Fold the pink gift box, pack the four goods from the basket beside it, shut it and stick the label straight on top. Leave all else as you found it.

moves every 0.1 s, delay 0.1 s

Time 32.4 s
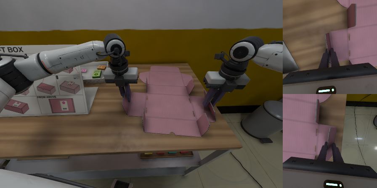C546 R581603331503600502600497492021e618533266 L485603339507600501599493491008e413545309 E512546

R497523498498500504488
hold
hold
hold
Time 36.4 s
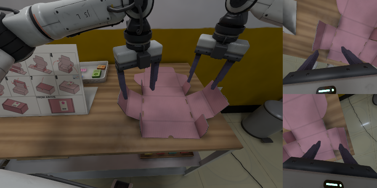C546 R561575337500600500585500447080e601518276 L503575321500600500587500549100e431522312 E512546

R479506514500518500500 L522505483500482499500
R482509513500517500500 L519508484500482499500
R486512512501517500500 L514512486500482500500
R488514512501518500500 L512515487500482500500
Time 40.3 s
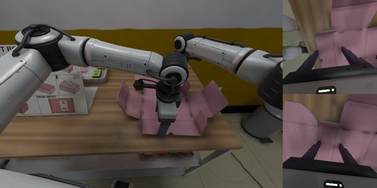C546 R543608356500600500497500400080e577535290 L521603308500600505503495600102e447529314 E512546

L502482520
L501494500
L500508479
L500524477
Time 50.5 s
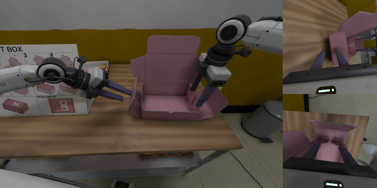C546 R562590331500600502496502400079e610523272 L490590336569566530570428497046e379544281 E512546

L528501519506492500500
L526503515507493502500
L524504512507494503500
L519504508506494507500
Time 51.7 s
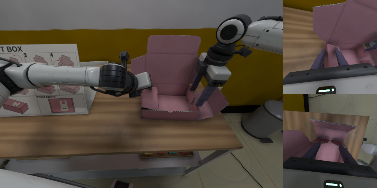C546 R562590331500600502496502400079e610523272 L508591346531571563593464495043e412544308 E512546

L502509504508498517497
L501511504509499516500
L501514505510499514500
L500518505511499510500e525500504
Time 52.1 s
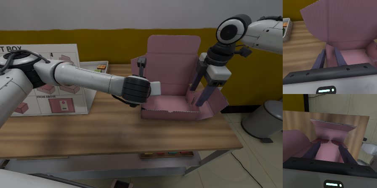C546 R562590331500600502496502400079e610523272 L508594347511567574599489496038e427543313 E512546

L498520504510500505482e518497502
L492516504506500502500e505492501
L489516502501500501490e498492500
L490512503499499501479e496494500
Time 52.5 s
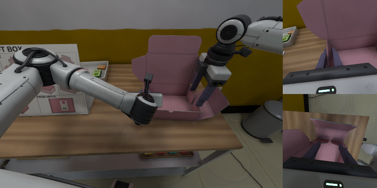C546 R562590332500600502496502400079e610523272 L506600349505555583600499495016e434540314 E512546

hold
hold
hold
hold
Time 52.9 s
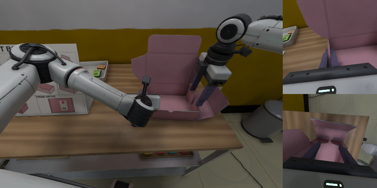C546 R562590332499600502496502400079e610523272 L505600349504555584600500495008e435539314 E512546

hold
hold
L496511502498499500506
L496515502
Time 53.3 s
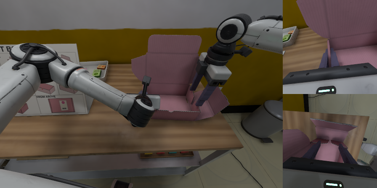C546 R562590332500600502496502400079e610523272 L505600349504555584600500495008e435539314 E512546

L495519502
L495523502
L495526502
L495529501
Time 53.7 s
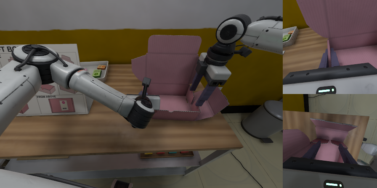C546 R562590332500600502496502400079e610523273 L505601349504554584600500495009e435540315 E512546

L495528502
R500514500 L495527502
hold
hold
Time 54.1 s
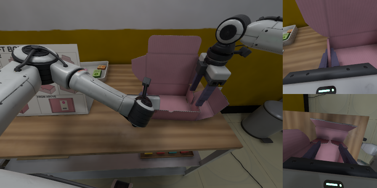C546 R562590332500600502496502400079e610523273 L505602349504556583600500495009e435540315 E512546

hold
hold
L495525503
L496527503
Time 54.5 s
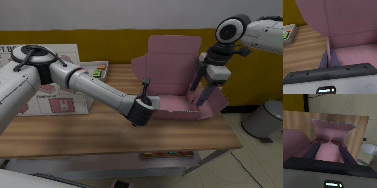C546 R562590332500600502496502400079e609523273 L505603349504557582600499495009e434540315 E512546

hold
hold
hold
L495525504
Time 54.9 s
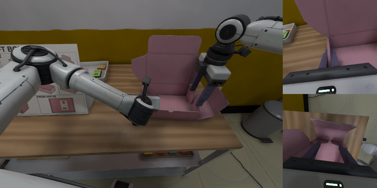C546 R562590332500600502496502400079e609523273 L505603349504558581600500495009e434540315 E512546

hold
hold
hold
hold
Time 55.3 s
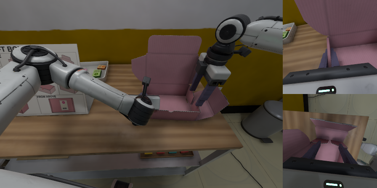C546 R562590332500600501496501400079e609523273 L505604349504559581600499495009e434540315 E512546

hold
hold
hold
L496523504504499500508
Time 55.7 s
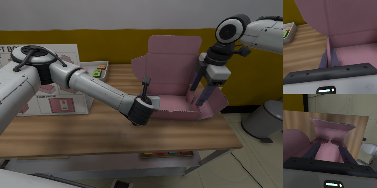C546 R562590332500600501496501400079e609523273 L505604349504559581600499495009e434540315 E512546

hold
hold
hold
hold
hold
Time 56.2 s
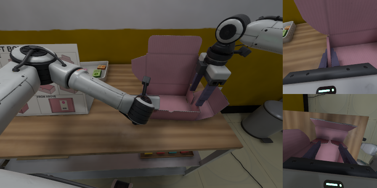C546 R562590332500600501496501400079e609523273 L505604348504561579600499495010e434540315 E512546

hold
hold
L496520506507499501490
hold
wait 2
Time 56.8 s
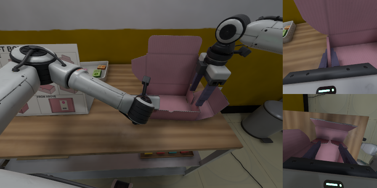C546 R562590332500600501496501400079e609523273 L505605348504561579600499495009e434540315 E512546

hold
hold
hold
R502496501499496500500 L496517506
R503480502499491501491 L496515506
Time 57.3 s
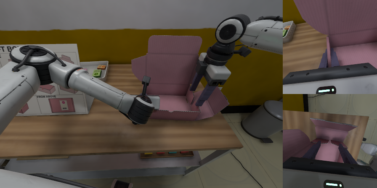C546 R562590332500600501497501400080e609523273 L505605348504561579600499495009e434540315 E512546

R504473504501487502500 L496512506
R505480502501484502482 L496510506
R505485502501482503500 L496509506
R505486501501482503492e505493494
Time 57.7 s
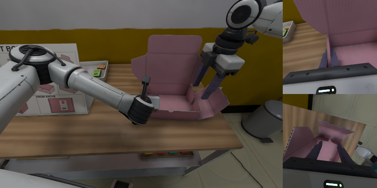C546 R564580331497600501515501401062e610520271 L505604348504561579600499495009e433540314 E512546

R506486501501482503500e504494495
R508488501501482503495
R511491501501483503500
R514492500502483503500
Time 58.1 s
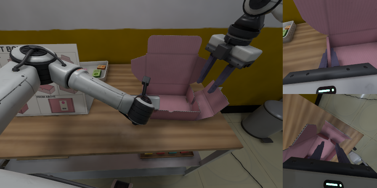C546 R567573331491600502545505411049e613519268 L505605348504561579600499496009e434540314 E512546

R519496500503483503500
R522499500504483503495
R524501500504483504500
R525501500504483504500
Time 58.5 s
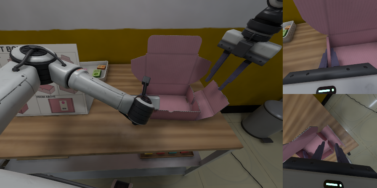C546 R576571331485599504566513426044e619522262 L505605348504561579600499496009e434540314 E512546

R525500501505483504500
R524501501505483503496
R523503501505483503500
R521506502505483504500e508505490
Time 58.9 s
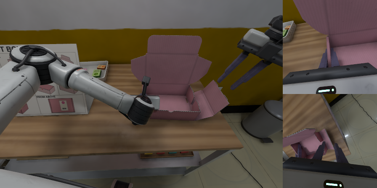C546 R586571331479598507581521445040e623524258 L505605348504561579600499496009e434540314 E512546

R518509505506484505500
R516512507507485506504
R515515508507485506500
R514515509508485506506
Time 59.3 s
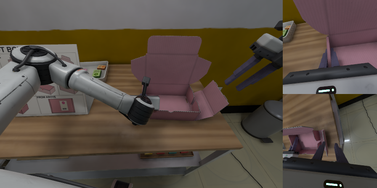C546 R595575332468594510590534472043e627530254 L505605348504561579600499496009e434540314 E512546

R513515508508485506500
R513515507508486506500
R508510505505492504500
hold
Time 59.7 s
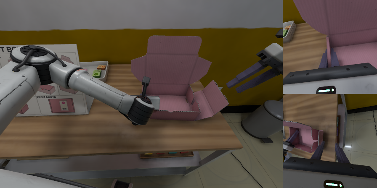C546 R601581335456589512590544496046e627535253 L505605348504561579600499496009e434540314 E512546

L497509506507500500500
hold
hold
hold
hold
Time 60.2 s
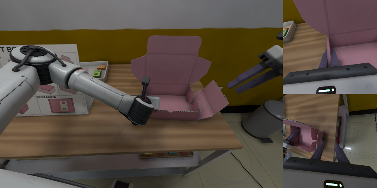C546 R601581335456589513590544496046e627535253 L505605348504561579600499496009e434540314 E512546

R500502502
hold
R500502502
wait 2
R493517504502501507500
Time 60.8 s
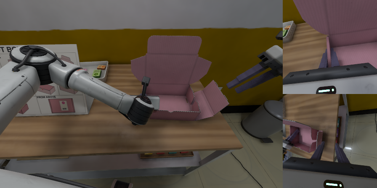C546 R601581336456589513590544496046e627535254 L505605348504561579600499495009e433540314 E512546

R485530507504502515500
R477526507506503517500
R468513507507505515500e508516483
R462504507508506513500e508512482
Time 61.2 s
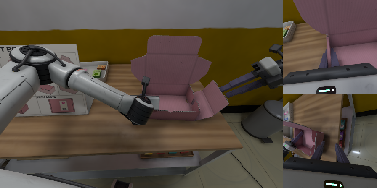C546 R594590338442579519580559497046e629542251 L505605348504561579600499495009e433540314 E512546

R460499507508507511500e507511483
R461496506508507507500e507505483
R464495506507507503500
R468497506507507501500
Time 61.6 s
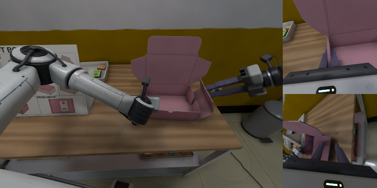C546 R577590340434566534570571497046e632546243 L505605348504561579600499495009e433540314 E512546

R471501506508507500500
R473504506507507498500
R476504505505506496500 L497509505
R484503504504504491500
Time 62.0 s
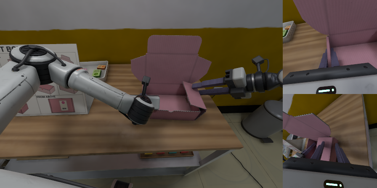C546 R563589343440562550571571497046e633545240 L505605348504561579600499496009e434540314 E512546

R491504503504503486500
R494504504504504484500
R496505504505504483500
R497505504505503483500
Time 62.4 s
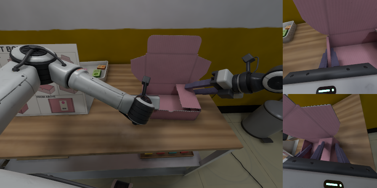C546 R559590344455568557582557497046e632542244 L505605348503561579600499496009e434540314 E512546

R498505504505503484497
R499506504506503484500
R499507504506502483494e491498517
R500508504506502483500e489497519
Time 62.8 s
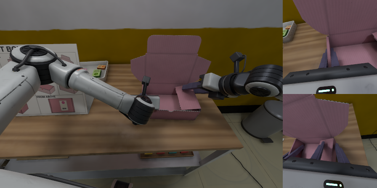C546 R558591345476571566594534497046e630540250 L504605348503561579600500496009e434540314 E512546

R499509504507501484497 L498509505
R499512505508501485500
R499515506509501487500
R501519505509501490500
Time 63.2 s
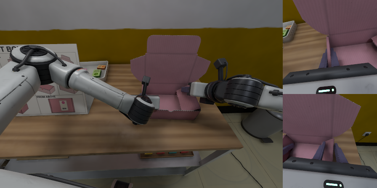C546 R558593346496566575599510497039e625541257 L504605348503561579600500497009e434540314 E512546

R503521504509501494490
R508518503505500498482
R511517501500500500470
R509515500499501500500
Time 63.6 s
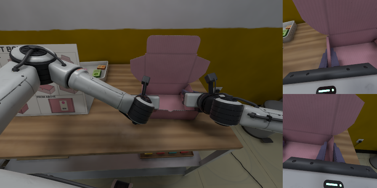C546 R561598348502555583600500497017e625548257 L504605348503561579600500497009e434540314 E512546

hold
hold
hold
hold
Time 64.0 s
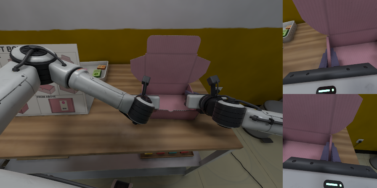C546 R562599348503555584600500497008e625548257 L504605348503561579600500497009e434540314 E512546

hold
hold
hold
R502515501498500500507
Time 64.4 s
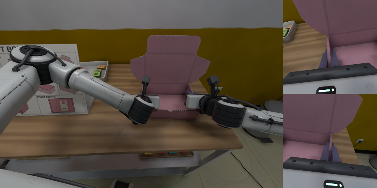C546 R562599348503555584600500497008e625548257 L504605348503561579600500497009e434540314 E512546

R502519501
R502524500
R502529500
R502533500e498511500
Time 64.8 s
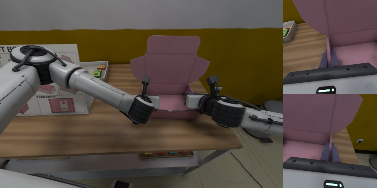C546 R562600348503555584600500497009e625550257 L504605349503561579600500497009e434540315 E512546

R502529500497500501507e497508501
R502527500
R502523501
hold
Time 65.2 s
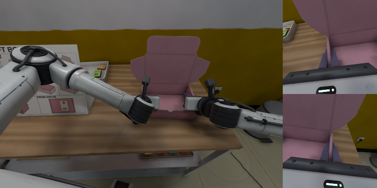C546 R562604348502558581600500497010e624549258 L504605349503561579600500497009e434540315 E512546

hold
hold
hold
hold
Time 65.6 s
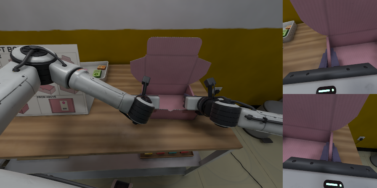C546 R562604348503559581600500497010e624549258 L504605349503561579600500497009e434540315 E512546

hold
R502515502504500500510 L500507505507501500510
R502511502504500500525 L500505506507501500525
R502507502 L501503507
R502500502503500500531 L501498507506501500531
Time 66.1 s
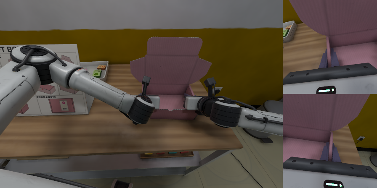C546 R562604347502559581600500497024e624548257 L504605348503561579600500496009e434540314 E512546

R503483500500501500500 L500481504502500499500
R503464497496501500500e504474499 L499465498497500500513
R502458491490500500500e503466500 L499459491491500500500
R503464488485500500504 L497464488486500500503
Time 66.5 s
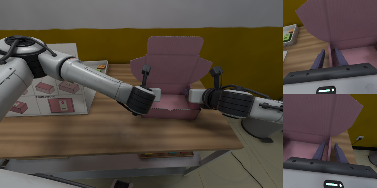C546 R562591345503565576600500496040e625539257 L504592347503566575600500496043e430531313 E512546

R508474487483498499500 L493472486484499499500
R514482486484495498500 L487480484484497498505
R521490487485493497500 L481489483485494497500
R527497488486491496500 L476497483485492497504
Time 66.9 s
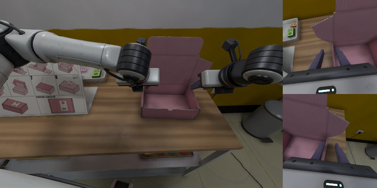C546 R569582339501582558600497503044e627530253 L498582340502582557600496501051e422525311 E512546

R529501488487490495500 L473500483485491496500
R530501488487490494500 L473499482486491496505
R529500489488491494500e502493494 L475499483487492497500
R526500490489492495500e501493496 L478500485488493497500
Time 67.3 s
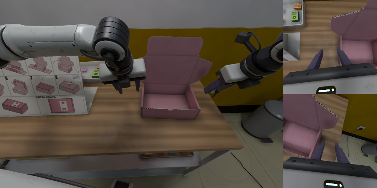C546 R582582334500591541598491519044e629528249 L487582332501592539599492515060e411526307 E512546

R517501493492494497500 L486500490491495498500
R508501497 L494500495
R503501499499500499500 L498501499499499500500
hold
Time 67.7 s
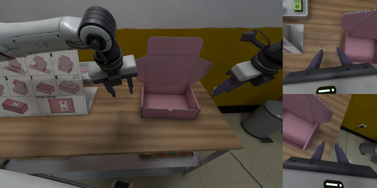C546 R586582332501594534596490525044e629527248 L483582329502595531597492521060e407527305 E512546

hold
hold
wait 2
R500500499 L500500500
L500499499
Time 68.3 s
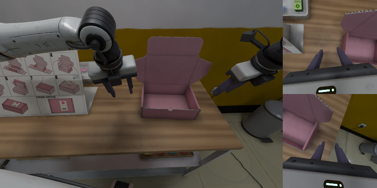C546 R586582331501594534596490525044e629527248 L483582329501595531597492521060e407527305 E512546

hold
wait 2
R500499500 L500499500
R500495500e500495500 L500496500e500497500
R500489500e500488500 L500490500e500491500
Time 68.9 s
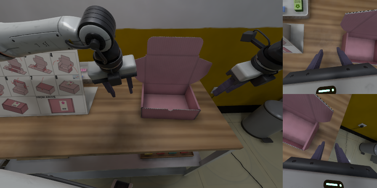C546 R586582331501594534596490525044e629526248 L483581329501595531597492521060e407526305 E512546

R500484500e500483500 L500484500e500484500
R500480500e500481500 L500480500e500481500
R500476500e500480500 L500476500e500479500
R500476500e500479500 L500476500e500478500
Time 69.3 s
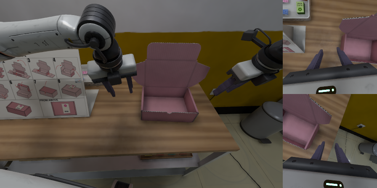C546 R586581331501594534596490525044e629525248 L483580329501595531597492521060e407525305 E512546

R500478500e500478500 L500478500e500478500
R500480500e500479500 L500480500e500479500
R500480500e500480500 L500480500e500480500
R500481500e500480500 L500481500e500481500
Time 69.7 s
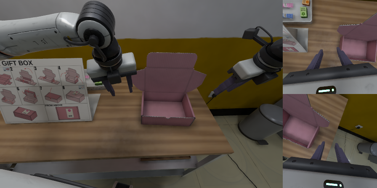C546 R586580331501594534596490525044e629526248 L483580329501595531597492521060e407526305 E512546

R500480500e500480500 L500480500e500480500
R500480500e500480500 L500480500e500480500
R500481500e500480500 L500481500e500480500
R500481500e500480500 L500481500e500480500
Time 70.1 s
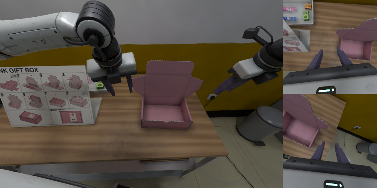C546 R586580331501594534596490525044e629525248 L483580329501595531597492521060e407525305 E512546

R500480500e500480500 L500480500e500480500
R500480500e500480500 L500480500e500480500
R500480500e500480500 L500480500e500480500
R500480500e500480500 L500480500e500480500
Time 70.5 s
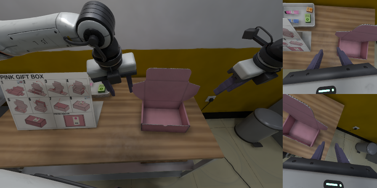C546 R586580331501594534596490525044e629525248 L483580329501595531597492521060e407525305 E512546

R500480500e500480500 L500480500e500480500
R500480500e500480500 L500480500e500480500
R500482500e500481500 L500482500e500481500
R500485500e500482500 L500485500e500483500
